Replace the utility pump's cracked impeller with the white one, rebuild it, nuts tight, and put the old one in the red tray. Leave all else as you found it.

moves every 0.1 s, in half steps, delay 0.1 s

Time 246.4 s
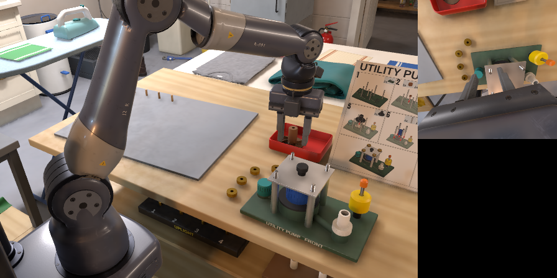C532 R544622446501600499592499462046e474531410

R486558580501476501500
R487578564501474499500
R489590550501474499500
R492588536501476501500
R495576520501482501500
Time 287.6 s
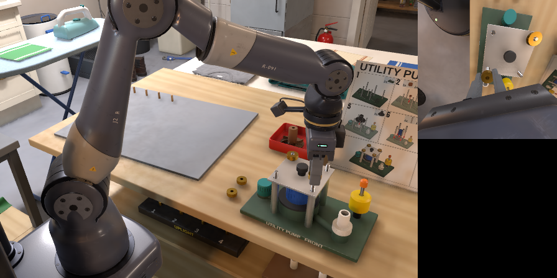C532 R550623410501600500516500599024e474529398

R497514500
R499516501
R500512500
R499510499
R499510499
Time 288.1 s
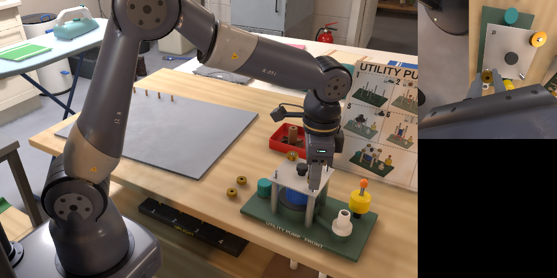C532 R550627410501600499516500599024e475530398

R500506500
hold
hold
R499508499
R499514499500508500500
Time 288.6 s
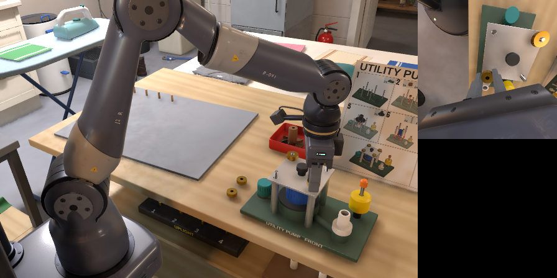C532 R550628410501600500516500599024e476530398

R499510501500550500500
R499504501500594500500
R499502501500614500500
R499502501500618500500
R499502501500620500500
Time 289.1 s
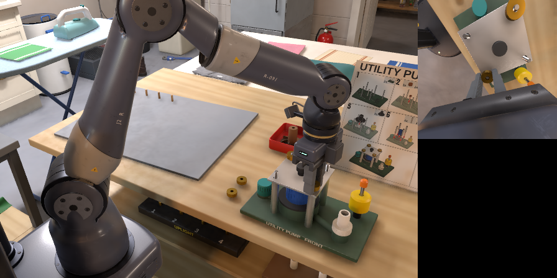C532 R550630410501600499576500565024e477531398

R500502500500620500500
R500502500500620500500
R499502499500618500500
R499502499500622500500
R497502500500620500500
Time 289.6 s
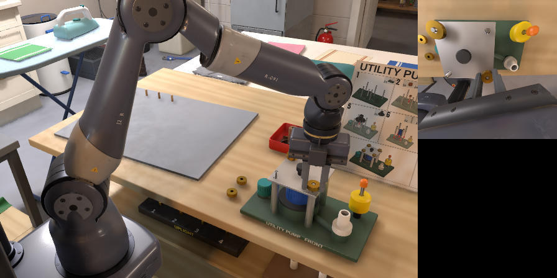C532 R550630410500600500592499461024e477531398

R497502500500622500500
R497502500500618500500
R497502500500620500500
R497502500500620500500
R497502500499622499500
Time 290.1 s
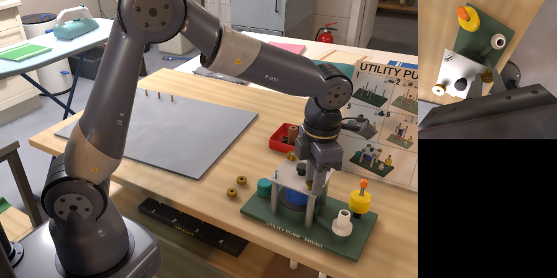C532 R550630410500600500504500400024e477531398

R497502500499620499500
R497502500500620500500
R497502500500620500500
R496502502500622500500
R496502502500618500500
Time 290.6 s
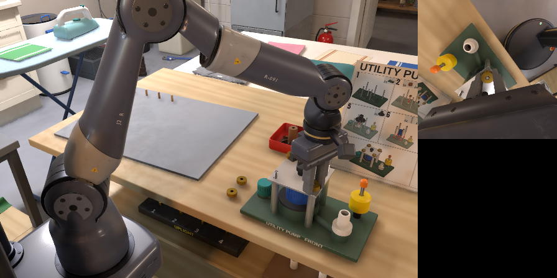C532 R550630410501600500412501453024e477531398

R496502502500620500500
R496502502500620500500
R497502503500618500500
R497502503500616500500
R499502501500598500500
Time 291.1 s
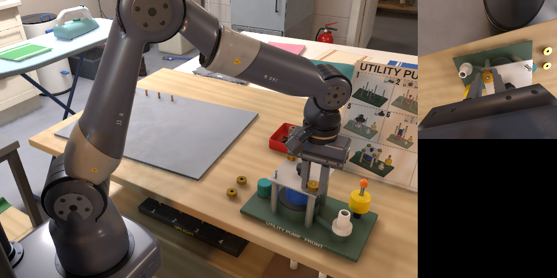C532 R550630410501600500419501559024e477531398

R499504501500574500510
R499502501500544500508
R499502501
hold
R499500499500492500500
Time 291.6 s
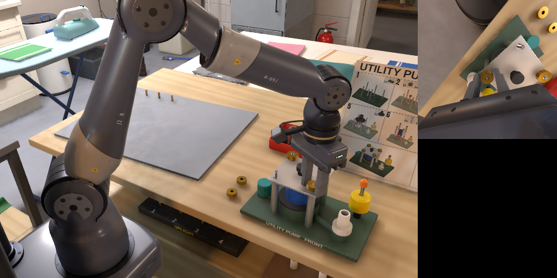C532 R550631410500600500454500589032e477531398

R499498499500450500500
R499498499500406500500
R499498501500384500500
R499500501500380500500
R499500499500380500500
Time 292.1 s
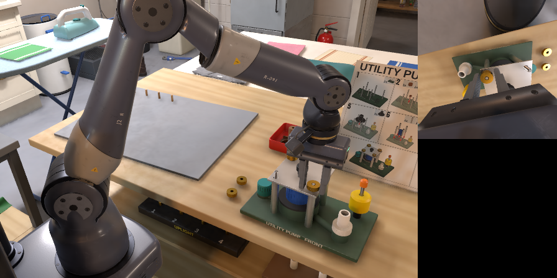C532 R550631410501600500408501539032e477531398

R499498499500380500500
R500498500500382500500
R500498500500382500500
R499500499500380500500
R499498499500380500500
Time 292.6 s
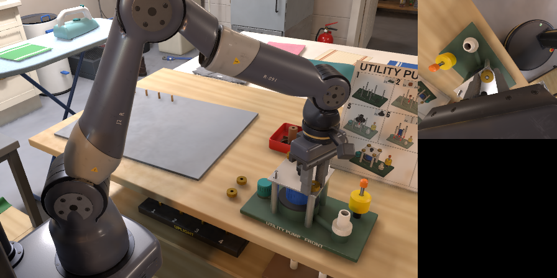C532 R550630410501600500426501433032e477531398

R500498500500382500500
R500498500499382501500
R499500499499380501500
R497500500500380500500
R497498500500380500500
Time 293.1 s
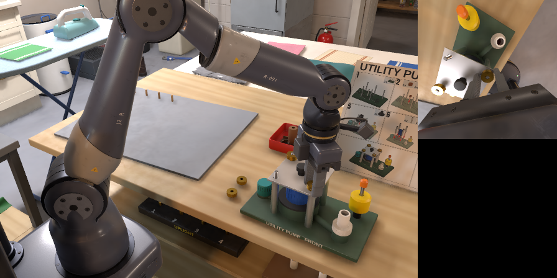C532 R550630410501600500528499404032e477531398

R500498500500382500500
R500498500500380500500
R500500500500380500500
R499500499499380501500
R499498499499380501500
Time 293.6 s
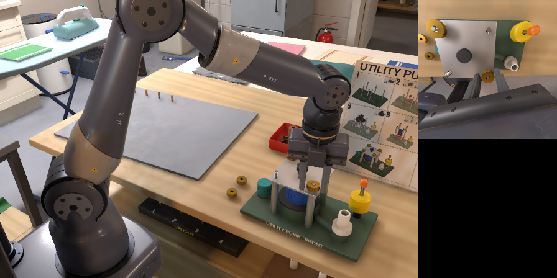C532 R550630410501600500599499483032e477531398

R499498501500380500500
R499498501500380500500
R499500499500380500500
R499498499500384500500
R499498499500402500500
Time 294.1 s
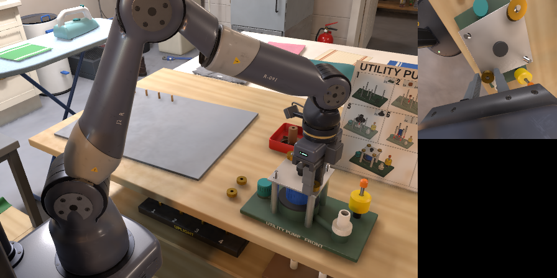C532 R550630410501600499558500581032e477531398

R500498500500426500468
R500500500500458500500
R500500500500486500500
hold
hold
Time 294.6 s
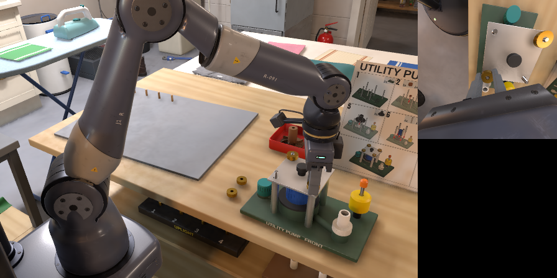C532 R550630410501600499516500599024e477531398

hold
R500500500500550500500
R500500500500600500500
R499500499500616500500
R499500499500620500500
R499500499500618500500
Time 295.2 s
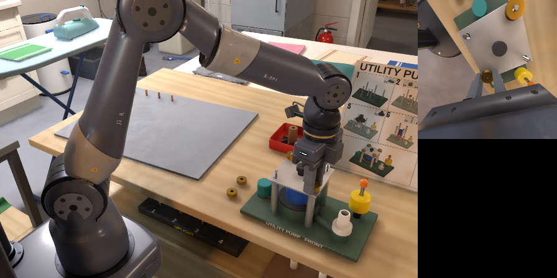C532 R550630410501600500575500566024e477531398

R499500499500620500500
R499500499500622500500
R497500497500618500500
R496500499499618499500
R496500499499620499500
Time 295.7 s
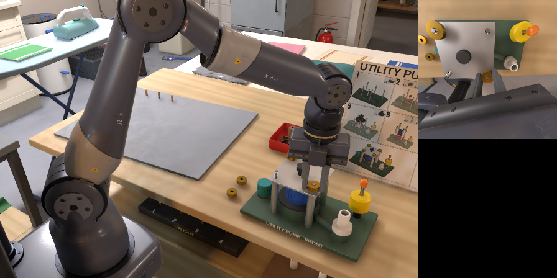C532 R550630410500600500592500461024e477531398

R496500499500620500500
R496500499500620500500
R496500499500620500500
R494500500500620500500
R494500500500620500500
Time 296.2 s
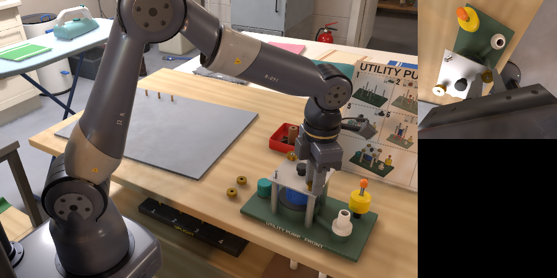C532 R551630410501600500503500400024e477531398

R494500500500618500500
R494500500500618500500
R496500502500618500500
R496500502500618500500
R496500502500618500500
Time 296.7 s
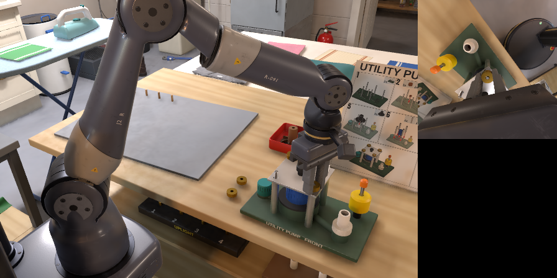C532 R550630410501600500411501453024e477531398

R496500502500618500500
R496500502500620500500
R497500503500620500500
R497500503500618500500
R497500503500600500500
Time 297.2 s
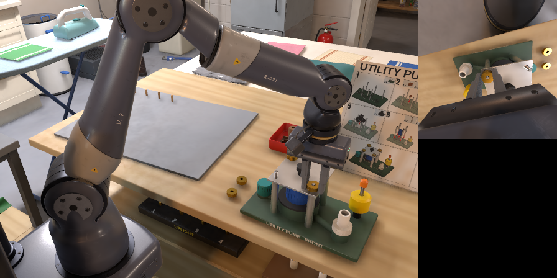C532 R550630410501600500419501559024e477531398

R499500501500574500510
R499500501500542500508
hold
hold
R497500500500490500500
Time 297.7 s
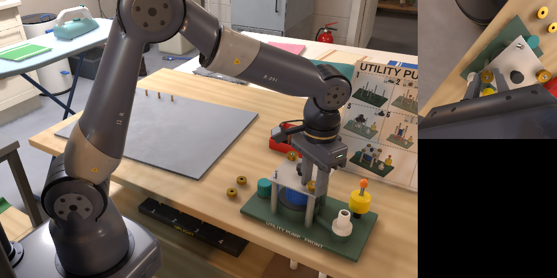C532 R550630410501600500454500589032e477531398

R497500500500450500500
R500498500500406500500
R500498500500384500500
R500500500500380500500
R499500499500378500500
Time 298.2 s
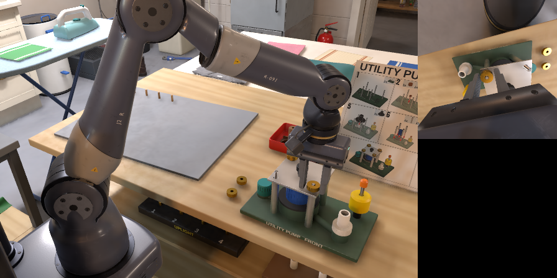C532 R550630410501600500408501539032e477531398

R499500499500380500500
R499498499500382500500
R500498500500380500500
R500500500500382500500
R499500501500382500500
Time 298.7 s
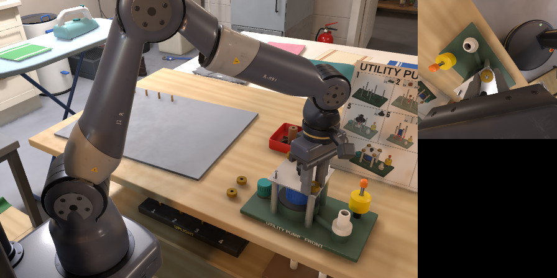C532 R550630410501600500425500433032e477531398

R497500500500380500500
R499498499500380500500
R499498499499382501500
R500498500499382501500
R500500500500382500500
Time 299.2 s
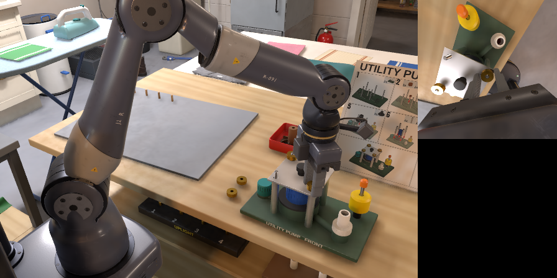C532 R550630410501600499528499404032e477531398

R500500500500382500500
R499500499500382500500
R497500500500382500500
R499498499500382500500
R500498500500382500500
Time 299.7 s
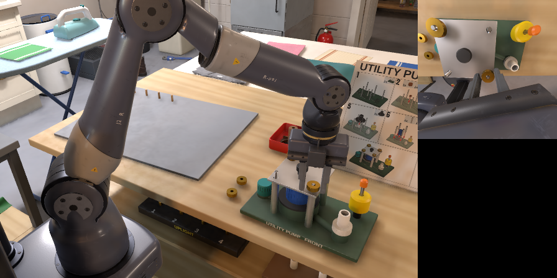C532 R550630410501600500599499483032e477531398

R500500500500380500500
R499500501500380500500
R499498501500380500500
R499498499500384500500
R499500499500402500500
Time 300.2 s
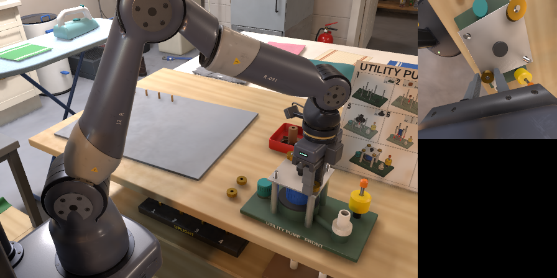C532 R550630410501600500558500581032e477531398

R499500499500426500468
R500500500500458500500
R500498500500486500500
hold
hold
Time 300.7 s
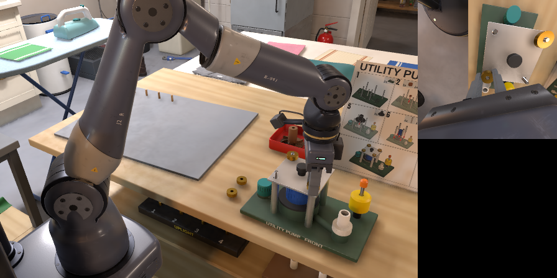C532 R550630410500600500516500599024e477531398

hold
R500500500500550500500
R500500500500600500500
R500500500499616499500
R499500499499618499500
R499500499500620500500
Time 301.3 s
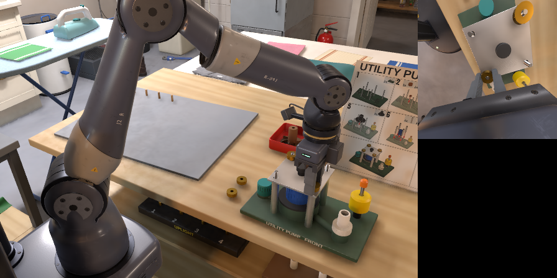C532 R550630410501600500568500573024e477531398

R499500499500620500500
R497500497500618500500
R497500497500618500500
R497500497500618500500
R496500499500618500500
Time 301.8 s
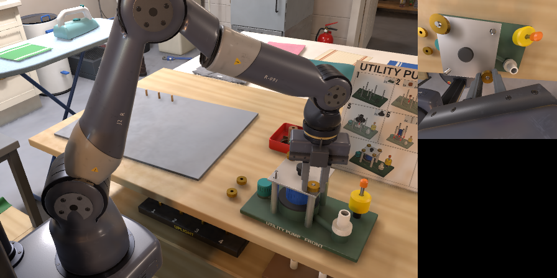C532 R550630410501600500595499470024e477531398

R496500499500620500500
R496500499500620500500
R496500499500620500500
R494500500500618500500
R494500500500620500500
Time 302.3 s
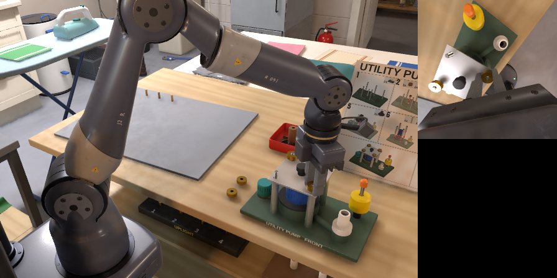C532 R551631410501600500516500401024e477531398

R494500500500618500500
R494500500500620500500
R494500500500620500500
R496500502500618500500
R496500502500616500500
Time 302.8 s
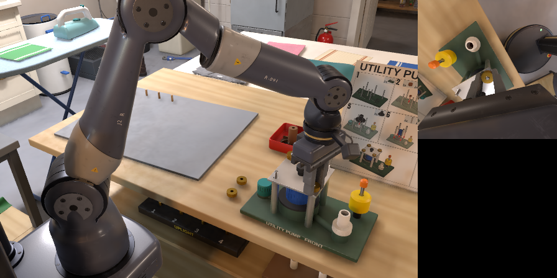C532 R550631410501600500417501444024e477531398

R496500502500618500500
R497500503500620500500
R497500503500622500500
R497500503500614500500
R497500503500598500500
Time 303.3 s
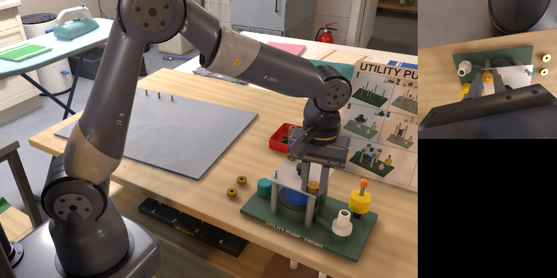C532 R550631409501600500413501550024e477531398

R499500501500576500510
R499500501500540500508
R499500501500514500500
hold
R497498500500492500500
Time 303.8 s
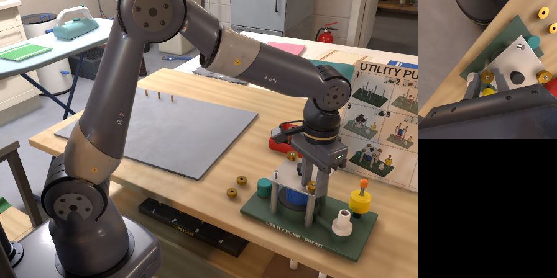C532 R550631410501600500454501589032e477531398

R500498500500450500500
R500498500500404500500
R499500499500386500500
R499500499500380500500
R500500500500380500500
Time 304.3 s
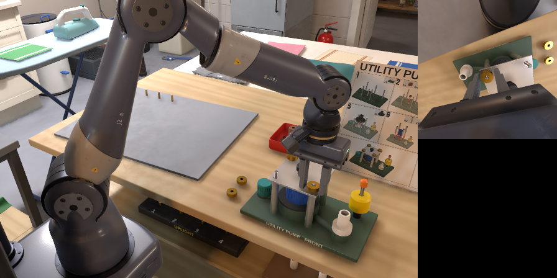C532 R550631410501600500412501548032e477531398

R500500500500382500500
R497498500500382500500
R497498500500382500500
R500498500500380500500
R500500500501380501500
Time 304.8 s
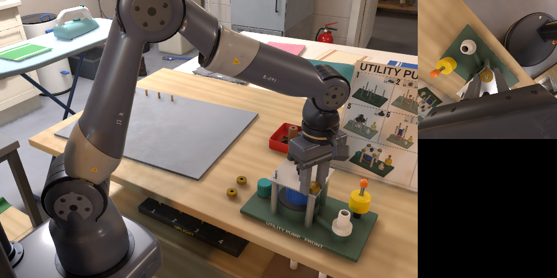C532 R550631410501600500418501442032e477531398

R499500499499380501500
R499500499500382500500
R499498501500382500500
R500498500500380500500
R499500499500382500500
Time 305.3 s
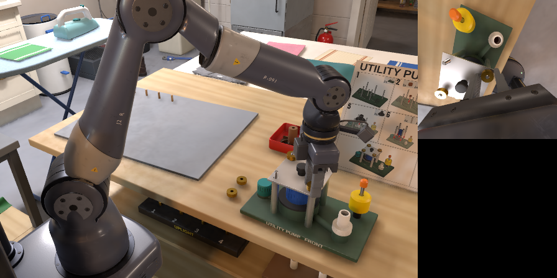C532 R550631410501600500517500401032e477531398

R499500499500380500500
R500500500500382500500
R500498500500380500500
R499498499500382500500
R497498500500382500500
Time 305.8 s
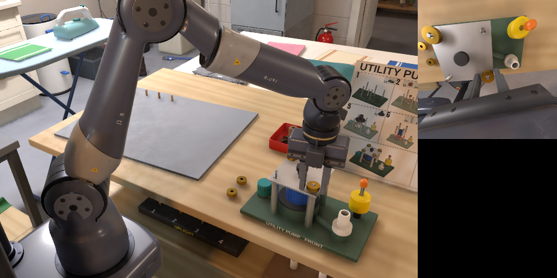C532 R550631410501600500596499472032e477531398

R499500501500380500500
R500500500500380500500
R499500499500382500500
R499500499500384500500
R500498500500400500500
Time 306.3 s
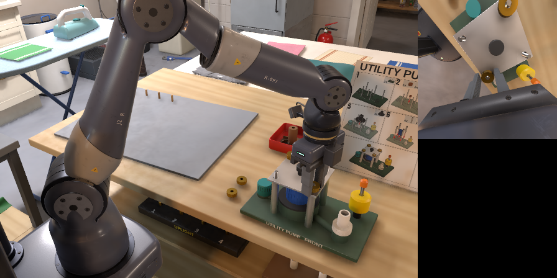C532 R550631410500600500568500574032e477531398

R500498500500426500468
R497500500500458500500
R497500500
hold
hold
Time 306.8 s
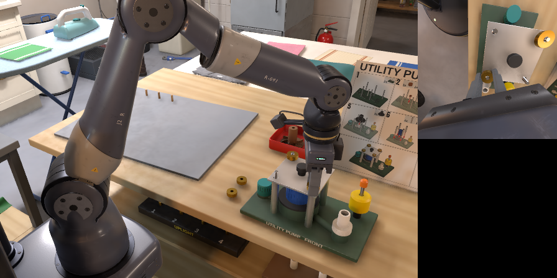C532 R550631410500600500516500599024e477531398

hold
R500500500501550499500
R500500500501600499500
R499500499499616499500
R499500499499618499500
R499500499500620500500
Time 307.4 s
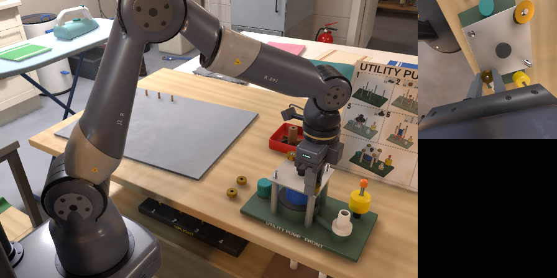C532 R550631410500600500568500574024e477531398

R499500499500620500500
R499500499500622500500
R496500499500620500500
R496500499500618500500
R496500499500622500500
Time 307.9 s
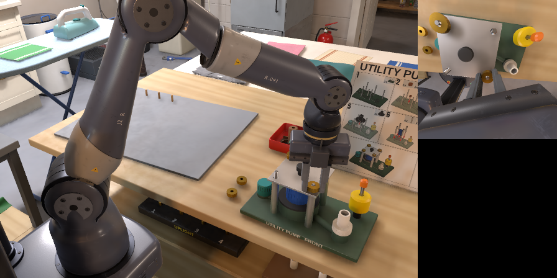C532 R550631410501600500596499472024e477531398

R496500499500620500500
R496500499500622500500
R496500499500620500500
R494500500500620500500
R494500500500618500500
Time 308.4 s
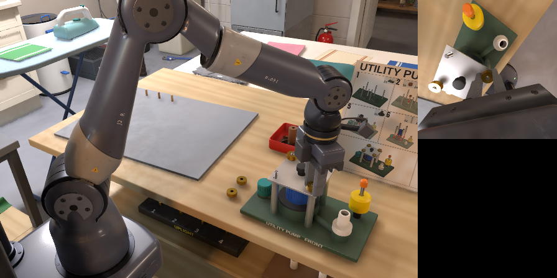C532 R551631410501600500515500401024e478531398

R494500500500620500500
R494500500500618500500
R496500502500618500500
R496500502500618500500
R496500502500620500500
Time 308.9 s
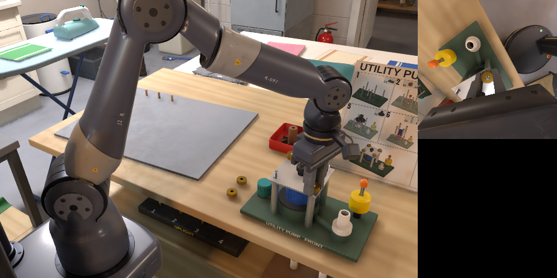C532 R550631410501600500418501443024e477531398

R496500502500618500500
R496500502500620500500
R497500503500620500500
R497500503500616500500
R497500503500596500500
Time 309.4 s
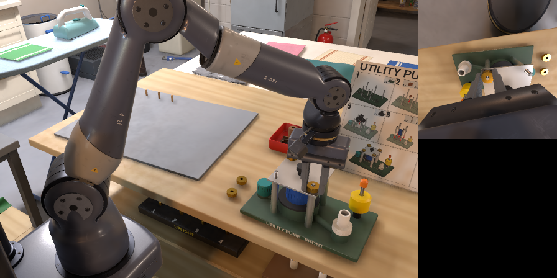C532 R550631410501600500414501550024e477531398

R499500501500574500510
R499500501500542500508
R499500501500516500500
hold
R499498499500490500500
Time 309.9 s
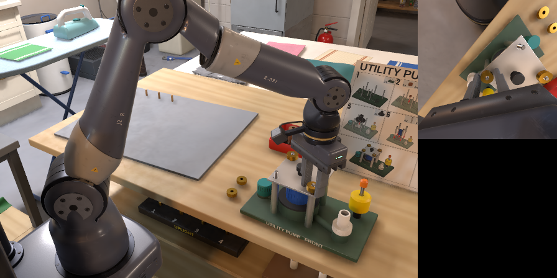C532 R550631410501600500454501589032e477531398

R499498499500450500500
R500500500500406500500
R500500500500384500500
R500498500500380500500
R497498500500378500500
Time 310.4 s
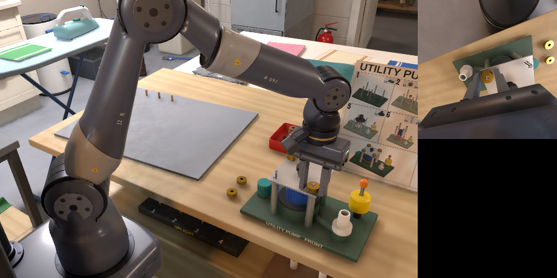C532 R550631410501600500413501549032e478531398

R497500500500380500500
R499500499500382500500
R500498500500382500500
R500498500500380500500
R500500500500378500500
